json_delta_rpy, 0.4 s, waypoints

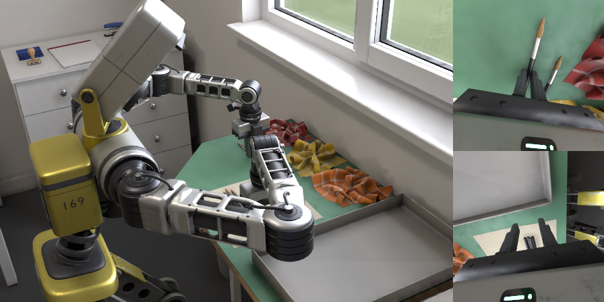R 344 -182 71, 0 0 -100, -100 1 0, 40. L 520 221 14, 0 0 -100, 100 4 0, 10. Base. Camera -151 -1078 875, 35 79 -50, 90 -44 -5

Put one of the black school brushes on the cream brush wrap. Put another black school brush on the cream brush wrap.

{"right": {"position": {"x": 0.3, "y": 0.0, "z": 0.0}}, "left": {"position": {"x": -0.4, "y": -3.0, "z": 8.0}, "grip": 0.07}}
